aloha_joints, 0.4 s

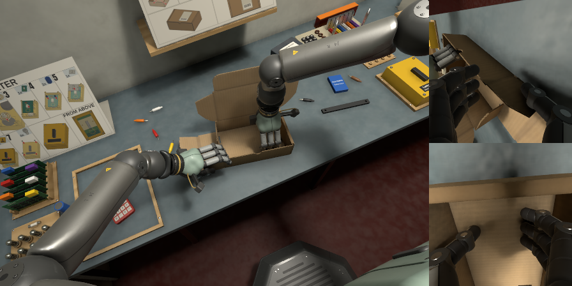R joints 88 5 -116 71 -64 6 -10, 567 -23 20, 0 0 -100, -98 21 0, 57, tips 0 -38 145, 23 36 146, 0 36 146, -23 36 146. L joints 75 57 -104 93 -34 29 42, 521 174 60, 2 -74 -67, -3 67 -74, 60, tips 0 39 145, 23 -38 146, 0 -38 147, -23 -38 147. Torso joints 763. Base. Camera 178 243 763, 51 -11 -85, -38 -92 -11
[1.301, 1.001, -1.812, 1.623, -0.585, 0.499, 0.733, 0.47, 0.000, 0.039, 0.145, 0.023, -0.038, 0.146, 0.000, -0.038, 0.147, -0.023, -0.038, 0.147, 1.534, 0.085, -2.030, 1.236, -1.119, 0.105, -0.175, 0.45, 0.000, -0.038, 0.145, 0.023, 0.036, 0.146, 0.000, 0.036, 0.146, -0.023, 0.036, 0.146, 0.763, 0.000, 0.000, 0.000]

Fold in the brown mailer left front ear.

[1.334, 0.849, -1.820, 1.429, -0.642, 0.603, 0.681, 0.47, 0.000, 0.039, 0.145, 0.023, -0.038, 0.146, 0.000, -0.038, 0.146, -0.023, -0.038, 0.147, 1.509, 0.072, -2.045, 1.200, -1.101, 0.101, -0.191, 0.46, 0.000, -0.039, 0.145, 0.023, 0.037, 0.146, 0.000, 0.037, 0.147, -0.023, 0.037, 0.146, 0.762, 0.000, 0.000, 0.000]
